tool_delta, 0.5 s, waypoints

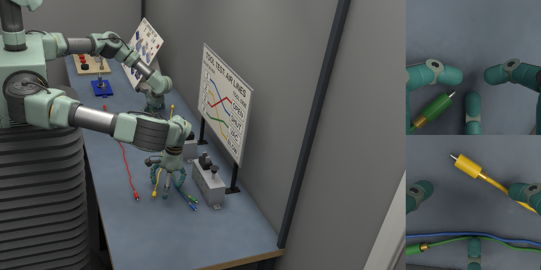R -48 949 1194, -12 99 -7, -1 7 100, 89, tips 0 -55 147, 43 25 147, -44 27 147. L -173 963 1837, -26 77 59, -31 -64 70, 26, tips 0 21 133, 18 -11 132, -18 -11 133. Base. Camera 974, 5 52 86, 100 -9 0

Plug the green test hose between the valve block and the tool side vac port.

R486480472509497498459t500519492i480488486m520487485 L500501500500500500501t500501500i500500501m500500500 B500500500
